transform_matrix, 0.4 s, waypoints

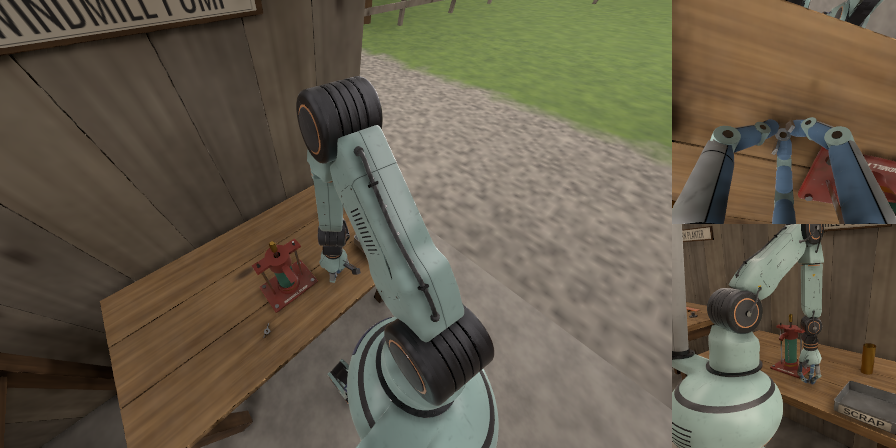R 314 -65 27, -1 -1 -100, 26 97 -1, 13, tips 0 -15 146, 12 7 145, -12 7 145. Base. Camera 30 162 795, 47 -39 -79, -64 -77 0
matrix: -0.966 0.260 -0.010 0.314 0.260 0.965 -0.010 -0.065 0.007 -0.012 -1.000 0.027; gripper: 0.013; thumb: 0.000 -0.015 0.146; index: 0.012 0.007 0.145; middle: -0.012 0.007 0.145
base: 0.000 0.000 0.000

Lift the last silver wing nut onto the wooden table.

matrix: -0.965 0.261 -0.011 0.315 0.262 0.965 -0.010 -0.065 0.008 -0.013 -1.000 0.028; gripper: 0.000; thumb: 0.000 -0.007 0.142; index: 0.005 -0.001 0.140; middle: -0.004 0.000 0.140
